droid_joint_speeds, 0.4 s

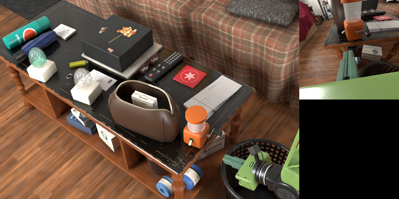R joints -7 64 113 15 -68 171, 991 51 32, 93 -13 -33, -9 -99 13, 0. Torso joints 377. Camera 717 704 1074, 44 -53 -73, -83 -56 -9

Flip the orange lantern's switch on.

[-0.09, -0.03, -0.45, 0.52, 0.89, -0.17, 1.00, 0.000]
